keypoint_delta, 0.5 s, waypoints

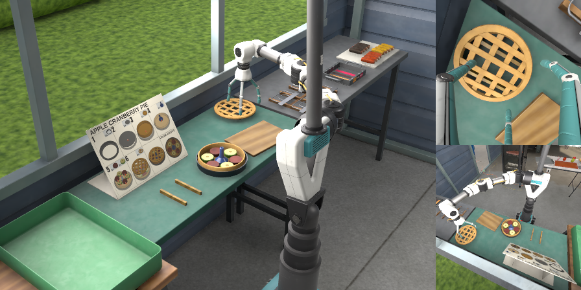R 128 1297 2467, 0 100 1, 78 0 -62, 166, tips 0 -89 200, 77 45 199, -77 45 199. Base. Camera 1355, 0 53 85, 100 0 0

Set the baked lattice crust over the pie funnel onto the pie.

R500541501504499498495499501t500500500i500501500m500500500 B500500500
